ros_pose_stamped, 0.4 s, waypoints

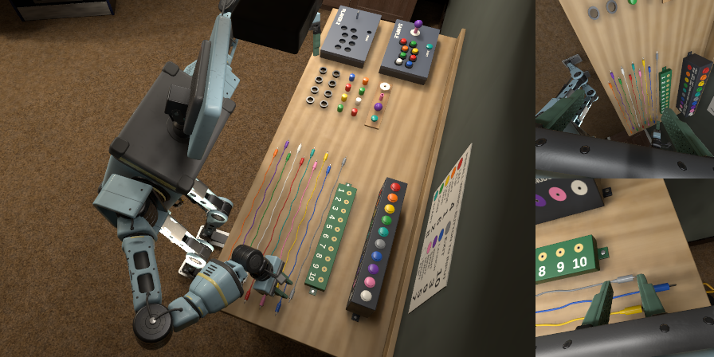R 530 -248 61, 59 1 -81, 1 -100 -1, 35. L 323 478 349, 21 -39 -89, 82 -43 38, 110. Base. Camera 612 -593 1396, -18 45 -87, 93 36 -1
right_pose: {position: {x: 0.5305, y: -0.2485, z: 0.0609}, orientation: {x: -0.951, y: -0.002, z: -0.309, w: 0.005}}
right_gripper: {position: 0.0353}
left_pose: {position: {x: 0.3231, y: 0.4775, z: 0.3487}, orientation: {x: 0.844, y: 0.485, z: -0.006, w: 0.229}}
left_gripper: {position: 0.1100}
base: {forward: 0.0000, left: 0.0000, turn_left: 0.000}

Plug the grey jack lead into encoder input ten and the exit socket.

right_pose: {position: {x: 0.5306, y: -0.2486, z: 0.0608}, orientation: {x: -0.951, y: -0.002, z: -0.309, w: 0.005}}
left_pose: {position: {x: 0.4194, y: 0.4531, z: 0.2305}, orientation: {x: 0.755, y: 0.611, z: -0.092, w: 0.221}}
base: {forward: -0.0001, left: 0.0001, turn_left: 0.000}
